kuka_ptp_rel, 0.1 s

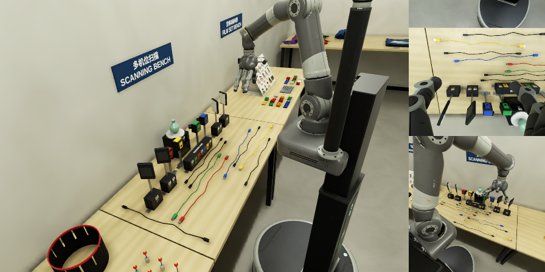R joints 23 15 2 102 -22 75 -143, 524 -186 400, -3 0 -100, -20 98 1, 130, tips 0 -79 176, 30 124 157, 0 75 178, -30 124 157. Torso joints 876. Base. Camera -272 1027 956, 60 -60 -52, -74 -67 -8

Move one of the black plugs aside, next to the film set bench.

PTP_REL {A1 -0.39, A2 2.09, A3 1.06, A4 0.34, A5 -0.15, A6 -2.35, A7 -2.48}
GRIP(114.2)
SET_thumb({thumb_x 0.0, thumb_y 1.5, thumb_z 0.3})
SET_middle({middle_x 0.0, middle_y -4.1, middle_z 0.2})
